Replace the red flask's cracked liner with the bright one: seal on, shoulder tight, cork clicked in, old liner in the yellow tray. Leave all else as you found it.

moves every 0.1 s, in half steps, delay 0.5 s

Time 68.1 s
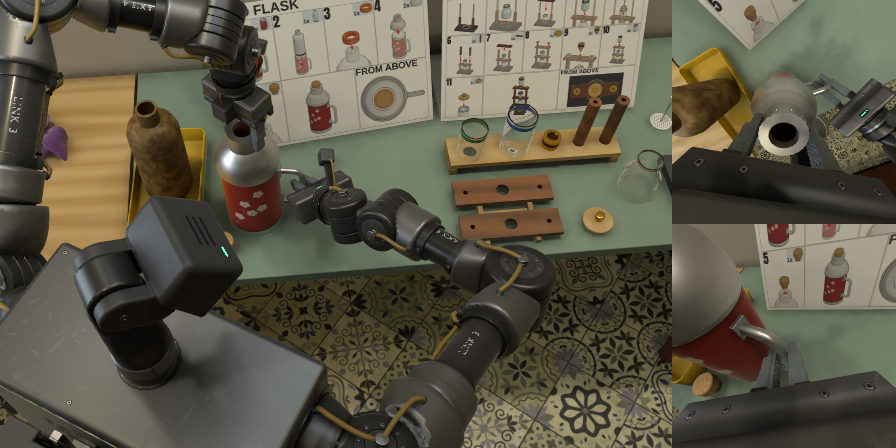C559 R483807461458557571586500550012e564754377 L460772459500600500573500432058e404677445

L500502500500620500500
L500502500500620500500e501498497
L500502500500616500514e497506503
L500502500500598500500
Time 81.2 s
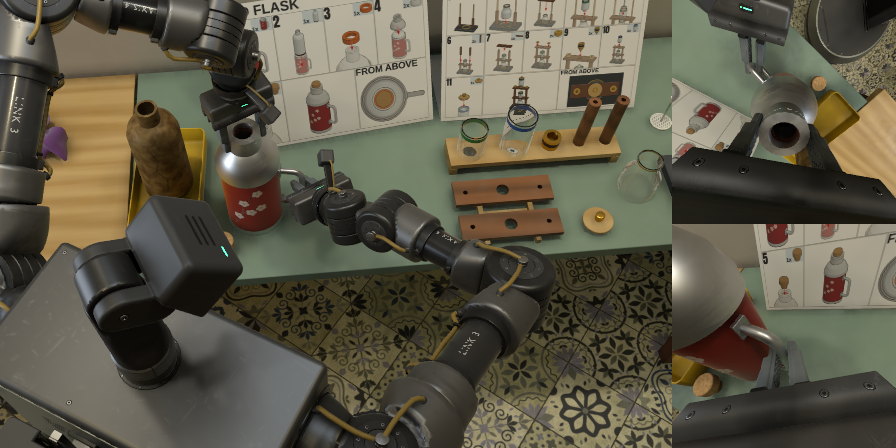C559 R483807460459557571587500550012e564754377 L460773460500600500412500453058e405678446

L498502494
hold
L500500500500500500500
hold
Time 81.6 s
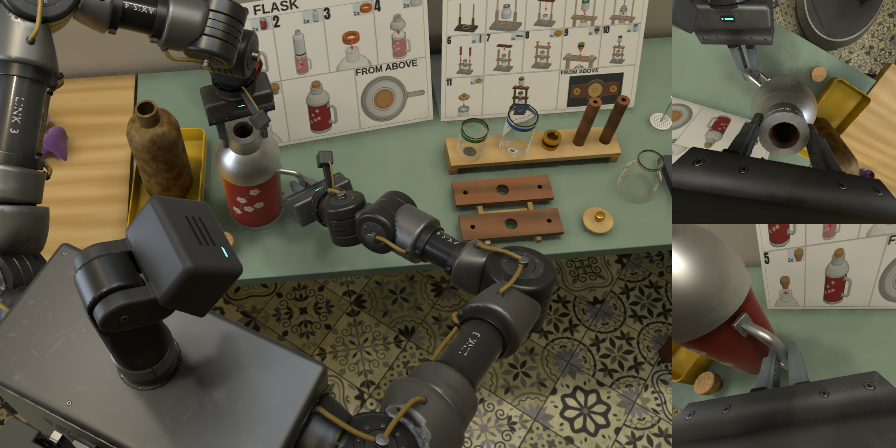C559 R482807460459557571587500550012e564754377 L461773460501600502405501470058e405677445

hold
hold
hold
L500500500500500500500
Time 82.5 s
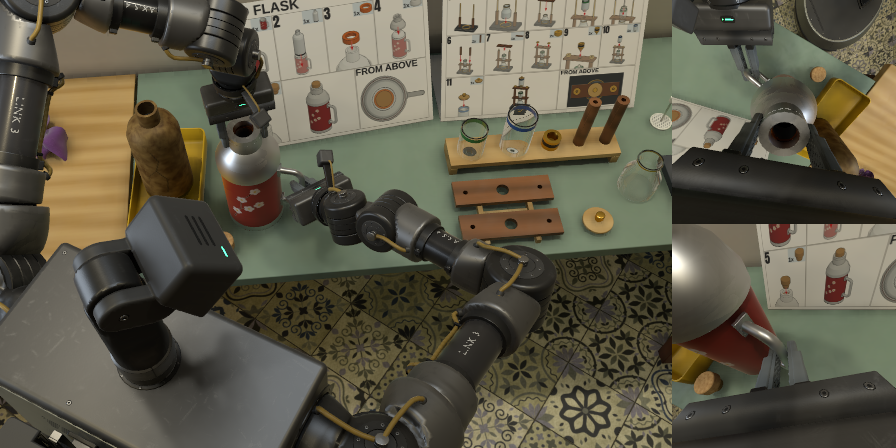C559 R482807460458557571586500551012e564754377 L461773460500600501405501469057e405677445

hold
hold
hold
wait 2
L499490498500506500500
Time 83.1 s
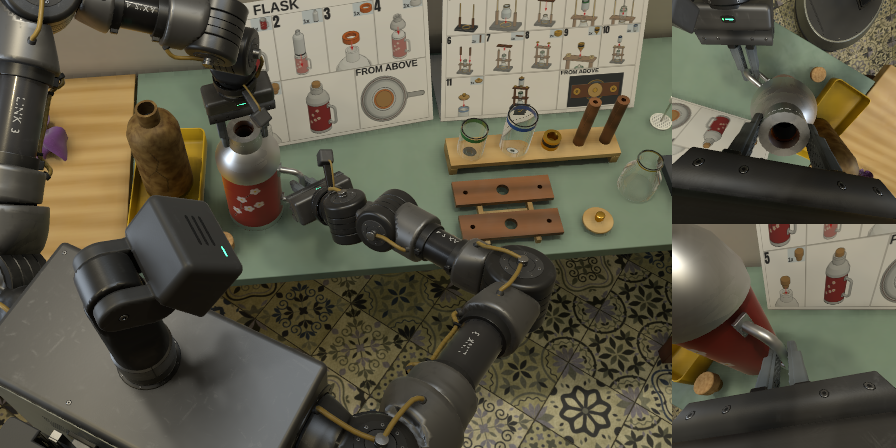C559 R482807460458557571586500551012e564754377 L461773461500600501405501469057e405677445

L500468494500510500500
L494450494502506499486
L485446499505492496500
L466458507509472489500
R500498500 L440480516516450478500
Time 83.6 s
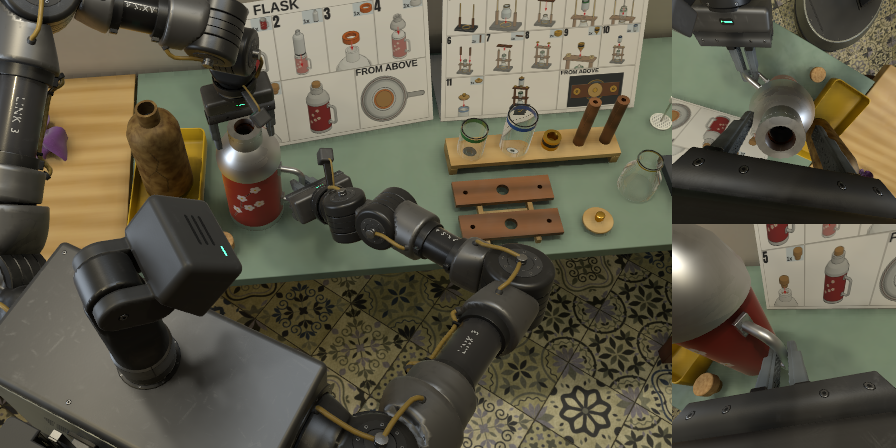C559 R482807461459558571587501550012e564754377 L460773461500600501405501469081e405677445

L423512517518434465500
L424546506513428456500
L438574491502430451500e353598520
L453590480494438451500e368618517
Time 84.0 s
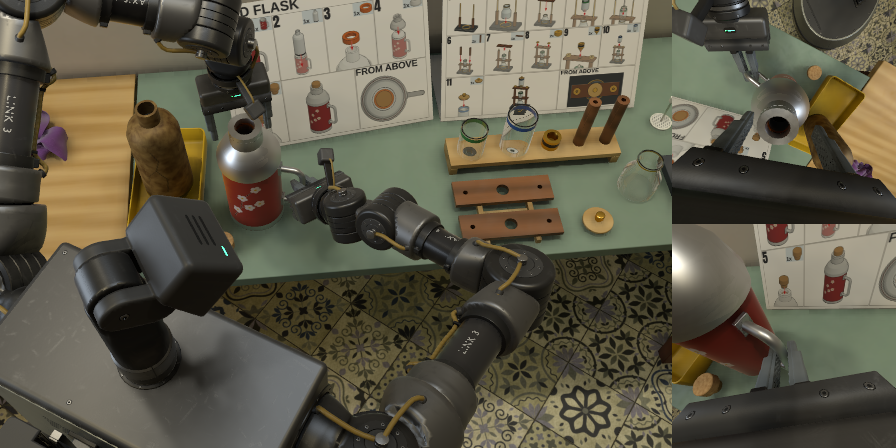C559 R483807461459558571587501550012e564754377 L459765460501600502404502471075e402672443

L465598472489446453500
L475600462482450453500
L482598453475454451500e399636481
L491594442467458452500e406638470
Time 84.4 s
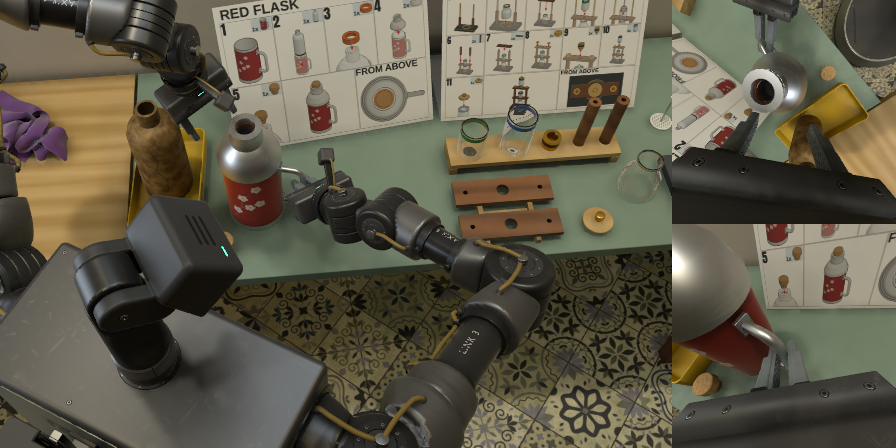C559 R483807461459558571587500550012e564754377 L446766462519597516426525437067e376677444

L499588435463462453500e418622464
L507582428460466456500
L511572431462472462500
L511554444467480471500
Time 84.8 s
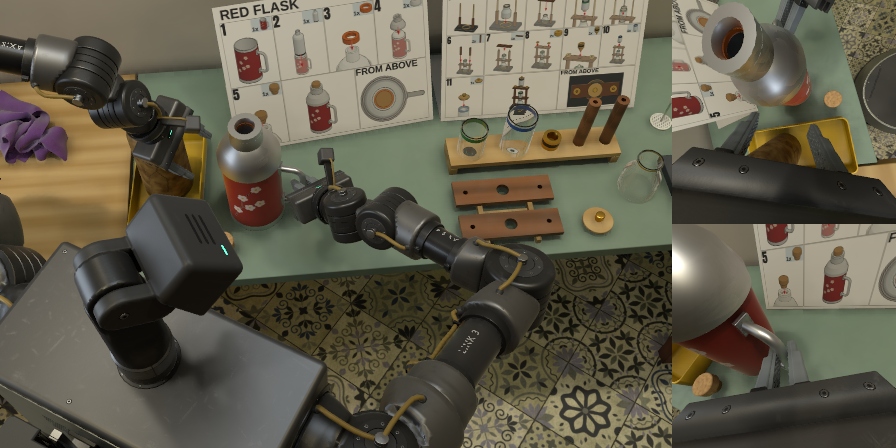C559 R483807461459558571587500550012e564754377 L439785457542588522467537413067e353701446

L508536461477488480500
L506518481488496489500
hold
hold
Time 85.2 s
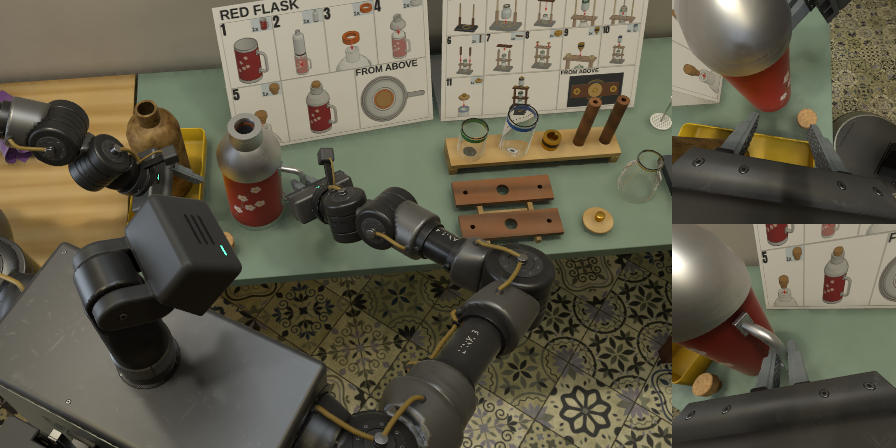C559 R483807461459558571587500550012e564754377 L438805443564575516507515401067e335729438

hold
hold
L513516500
L526532502
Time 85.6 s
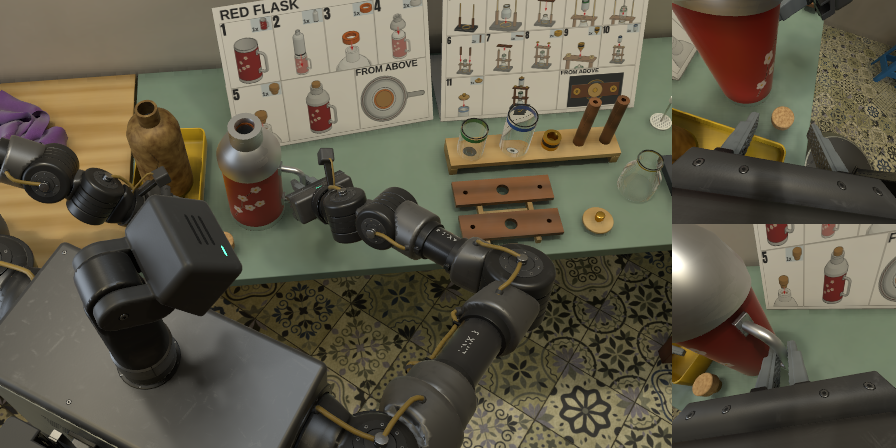C559 R483807461459558571587500550012e564754377 L439812437571569512516501401067e334734437

L535544505
L536546507
L534542506
L527534504
L518520503
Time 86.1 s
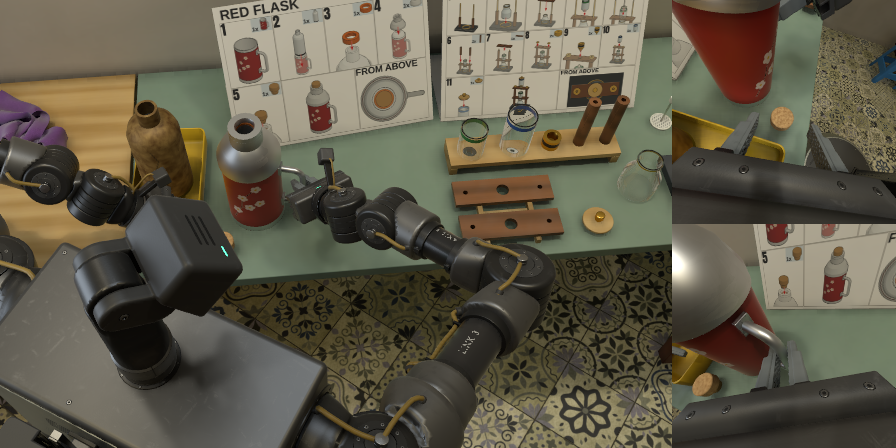C559 R483807461459558571587500550012e564754377 L440812437572569511515500401067e335735437

hold
hold
L499498498500502500464
hold
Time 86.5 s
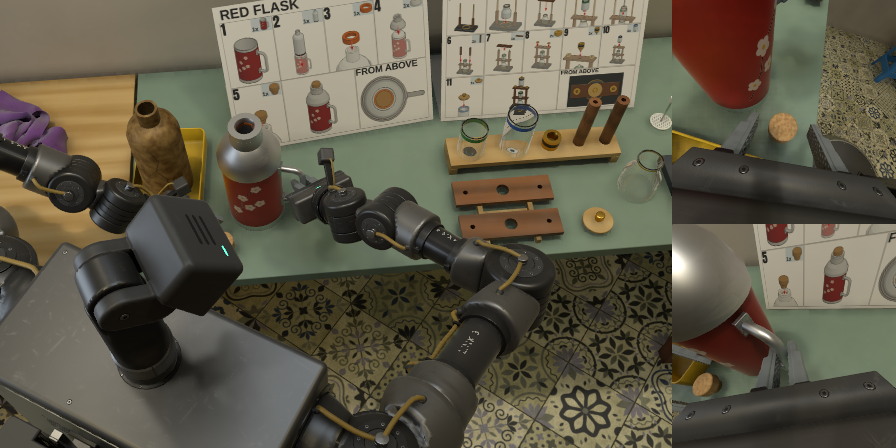C559 R483807461459558571587501550012e564754377 L447822438572569511515500401067e343741442

hold
hold
hold
hold
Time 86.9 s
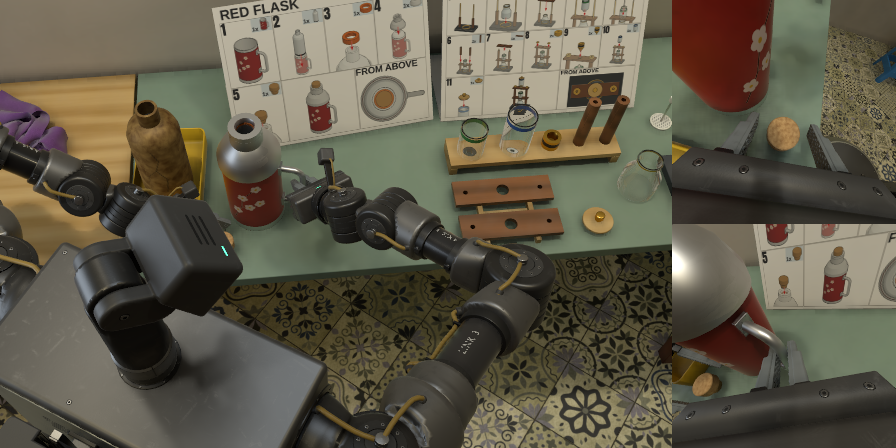C559 R483807461459558571587500550012e564754377 L449824438572569511515500401067e346743443

L500496500
L498476501e496482501
L497452503502498499490e487466500
L489430512e475452494
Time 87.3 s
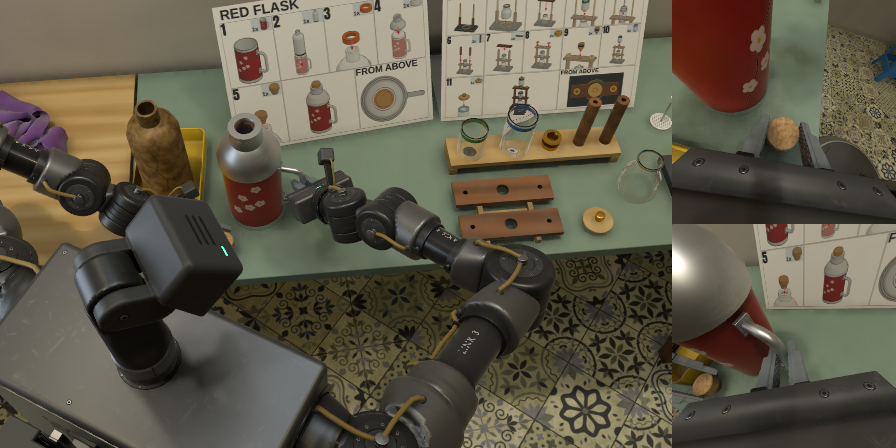C559 R483807461459558571587501550012e564754377 L449824438572569510514500401039e346743444

L480418522e461442486
L468408532498498501500e454436475
L463404540e447434469
L464402544500496500500e451442466
L470398544500496500500e459448467
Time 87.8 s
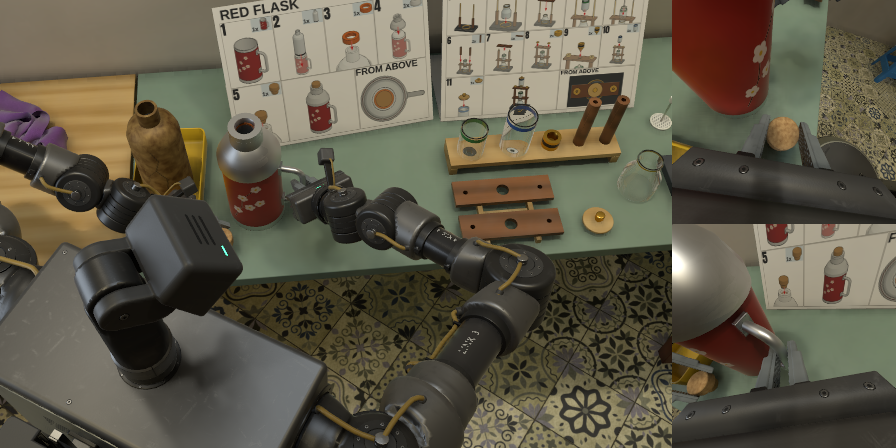C559 R483807461459558571587500550012e564754377 L449818439572568511515501401039e344737443

L483396544e475452477
L497394541500496500500e487450487
L512394536
L526392533500494500500
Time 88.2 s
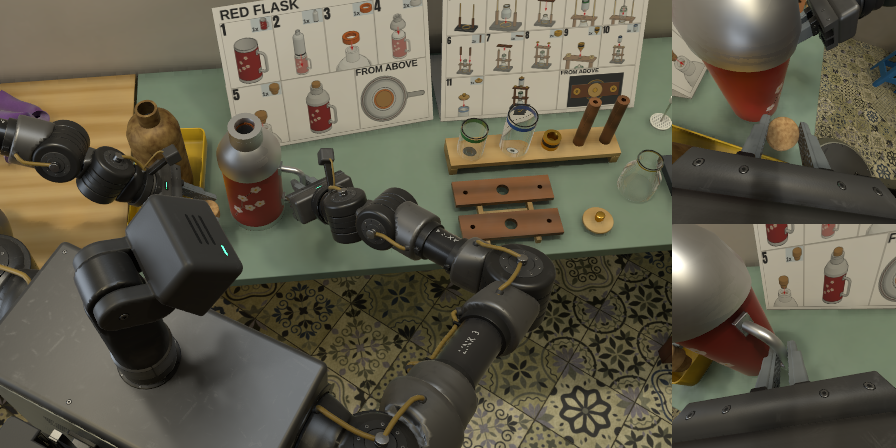C559 R483807461459558571587500550012e564754377 L444802444572568512516501401039e336728439

L544398532501494502500
L558408529501494502500
L578428526500494500500
L588450523e588446542
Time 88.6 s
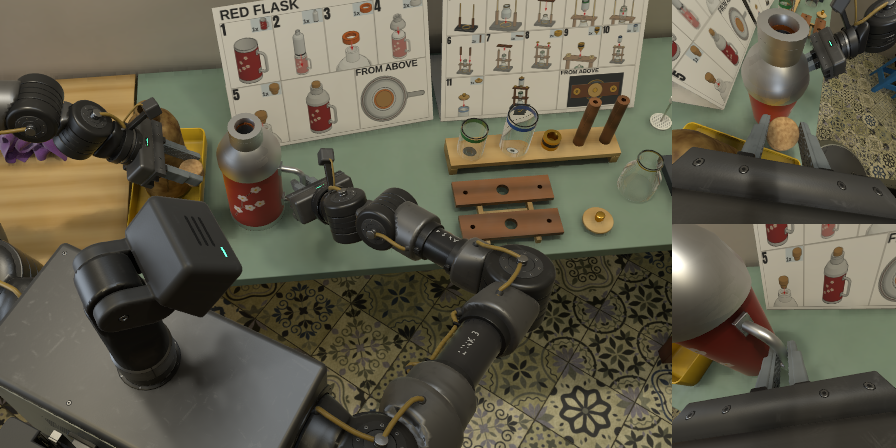C559 R483807461459558571587500550012e564754377 L440782453572568514518501402039e330718434

L579472516500496500500
L558484510
L528492503
hold
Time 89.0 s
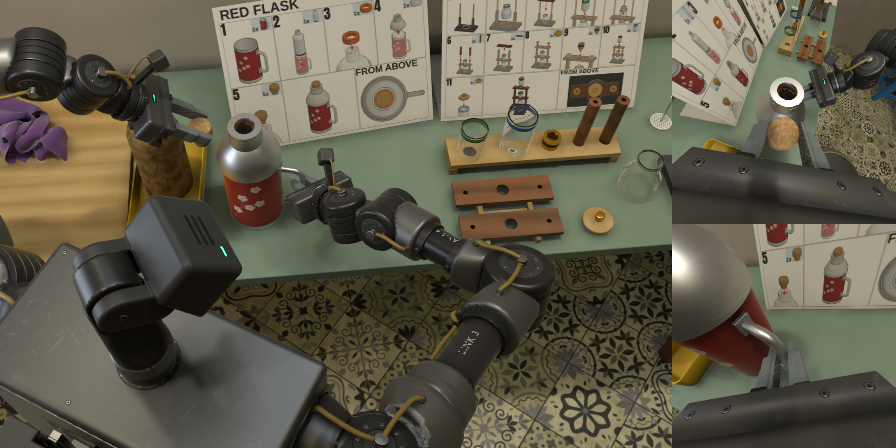C559 R483807461459557571587500550012e564754377 L447762459571568517522501402039e337707438

L500498500
L500500500
hold
hold
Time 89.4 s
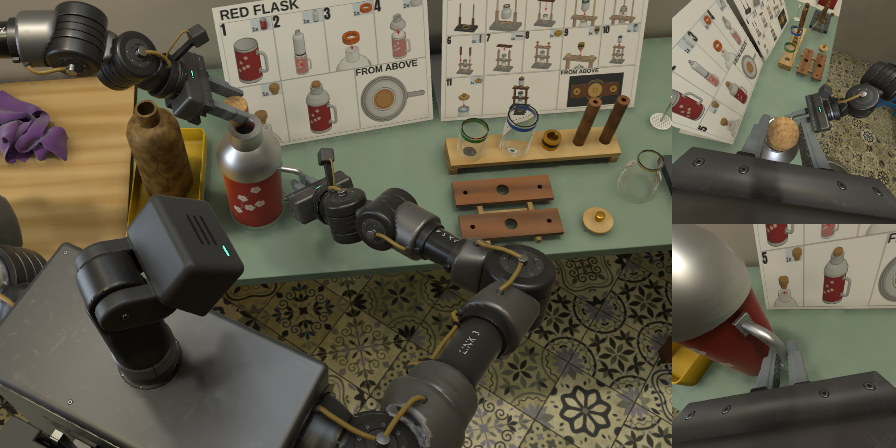C559 R483807461459557571587500550012e564754377 L462754463570569518525500403039e352699445

hold
L499512498
L500526500
L500530500
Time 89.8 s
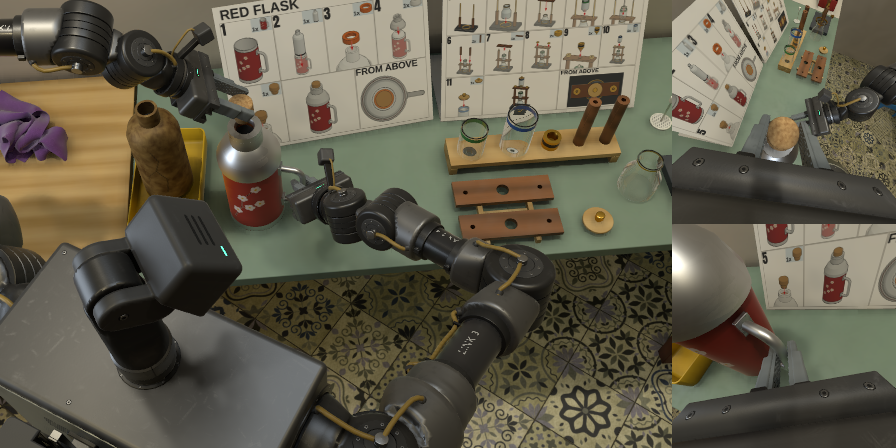C559 R483807461459557571587500550012e564754377 L464754463571568518525501403039e353698446

L500526500
L499522498
L499520498
L500518500
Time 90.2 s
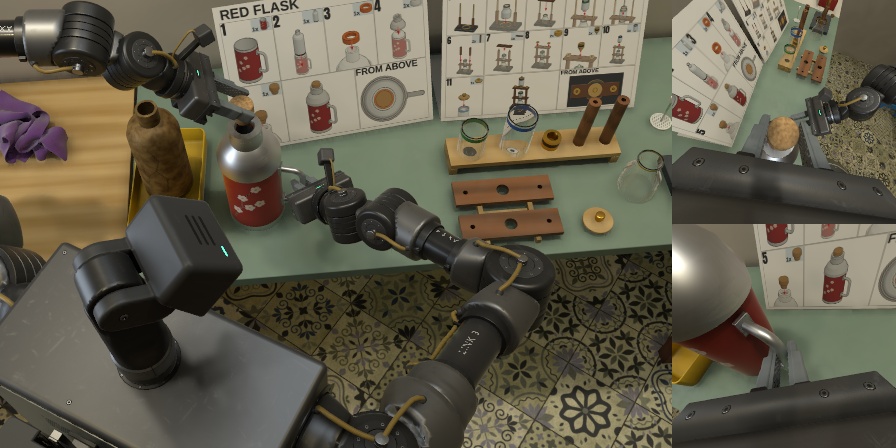C559 R483807461459557571587500550012e564754377 L464756463570569518525501403039e353699446

L500516500
L500516500
L499514498
L499510498
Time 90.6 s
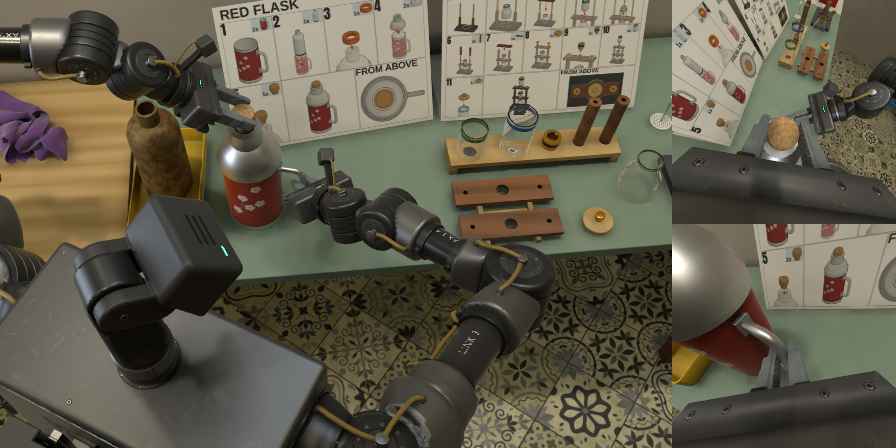C559 R483807461459557571587500550012e564754377 L464761463570569518525500403039e354702447

L500508500
hold
hold
L500502500
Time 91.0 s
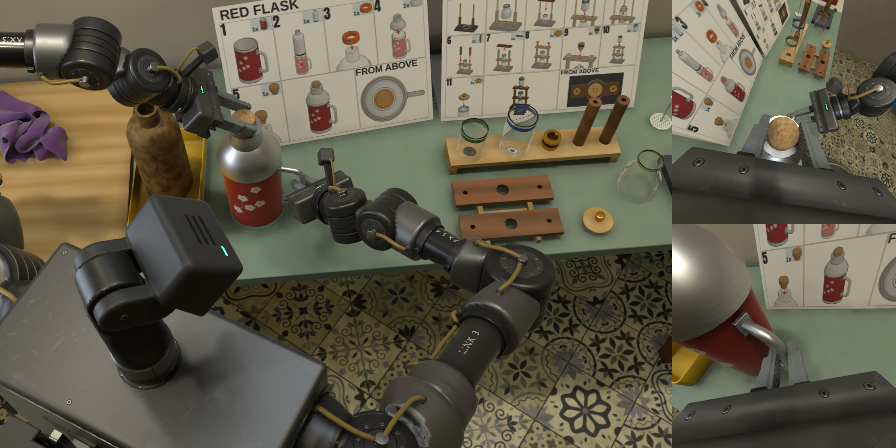C559 R483807461459557571587500550012e564754377 L464764463571568518525500403039e354704448

L500498500
hold
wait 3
L500496500
hold
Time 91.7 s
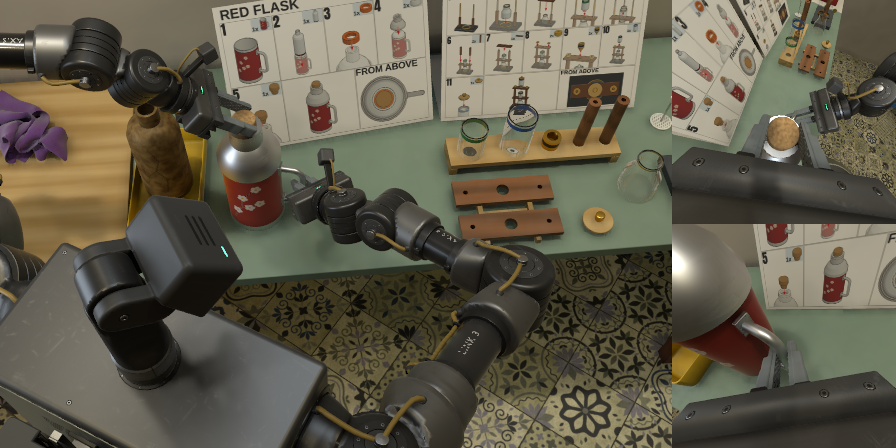C559 R483807461459557571587500550012e564754377 L464764463571568518525500403039e354705448

hold
L499500498
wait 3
R499498498502500499528 L500500500500500500529
hold
hold
L499500498
hold
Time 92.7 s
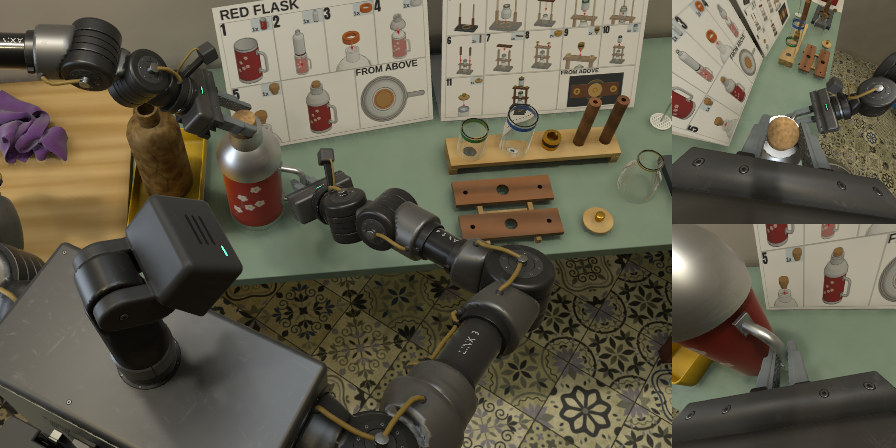C559 R483807461459557571587500550012e564754377 L464764463571568518525501403039e354705448

hold
hold
R507490489 L493486498
R516478473 L484468495
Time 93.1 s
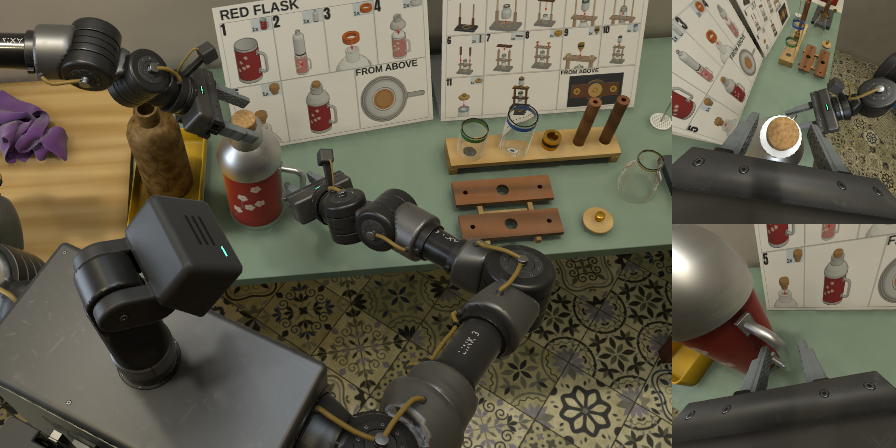C559 R482807461459557571587500550040e564754377 L464764463571568518525501403068e354705448

R526462458 L472450492
R529452448500500500540 L466442488500500500540
R523436461500500500540 L458438487500500500540
R514420478498500501540 L449438486500500500540
R504422494498500501540 L441438486500500500535
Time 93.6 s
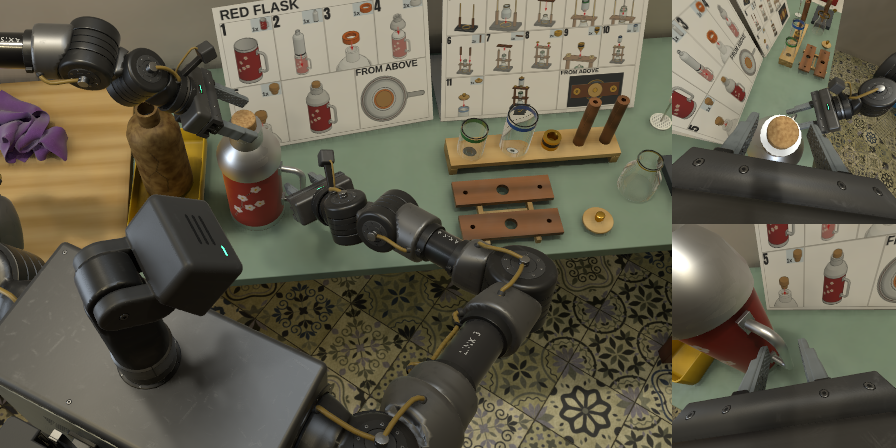C559 R483806459459557571587500550040e565754377 L463763463571568518525501403068e353705447

R499436503500498500540 L436438486
R499462503500498500539 L447446486e455488460
L463462489
L481478494
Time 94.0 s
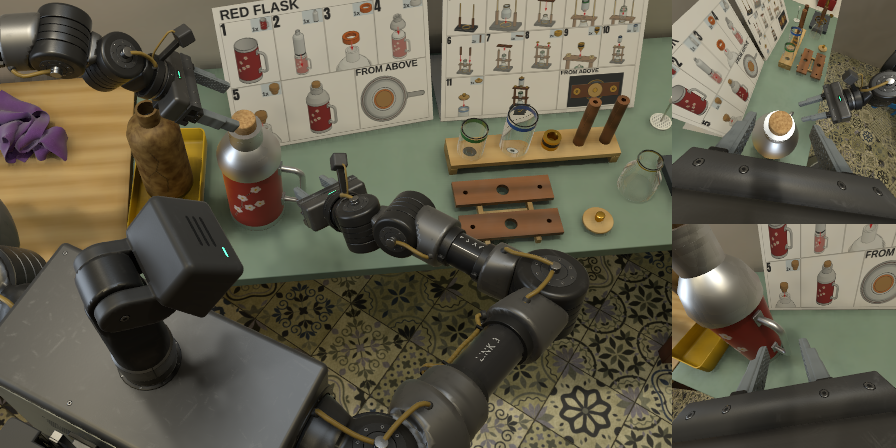C559 R488795451459557572587500550049e573748372 L456751461571568519525501403082e346701442

L493492498
hold
hold
hold
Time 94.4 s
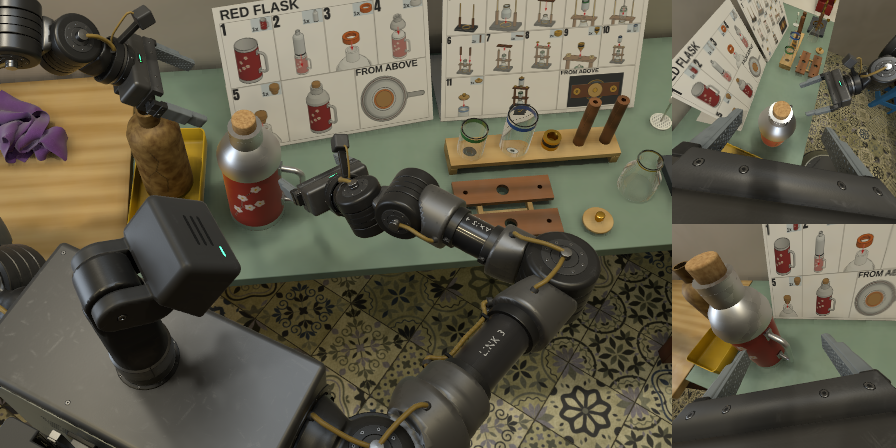C559 R488784451459557571586500550107e575739373 L444740458571568519525501403110e335699434

hold
hold
hold
hold
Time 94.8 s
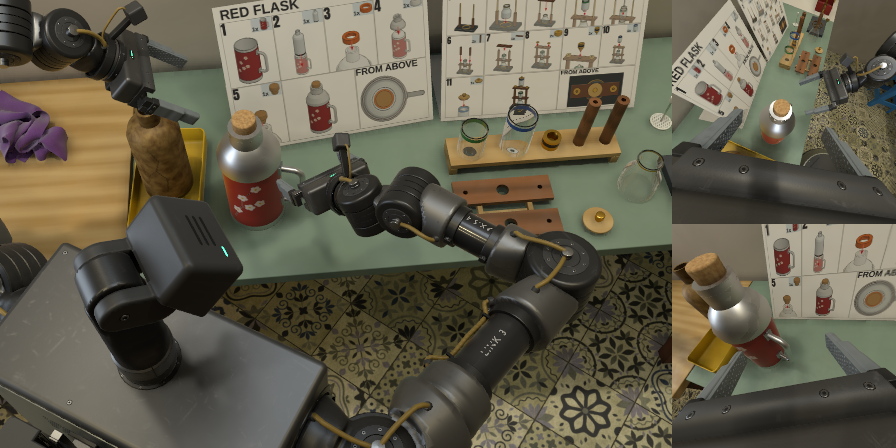C559 R489784451458557571586500550110e575738373 L443738457571568518525501403110e333698432

hold
hold
hold
hold
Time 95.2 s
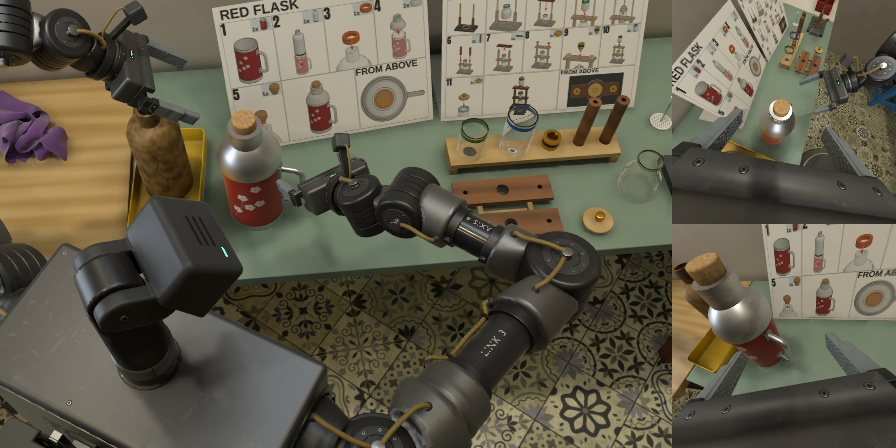C559 R489784451458557571586500550110e575739373 L443738457571568519525501403110e333698432

hold
hold
hold
hold
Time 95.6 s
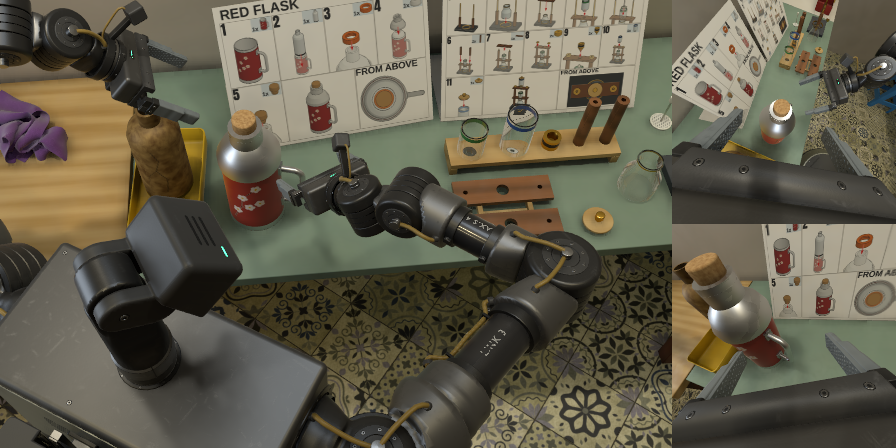C559 R489784451458557571586500550110e575739373 L443738457571568519525501403110e333698432

done
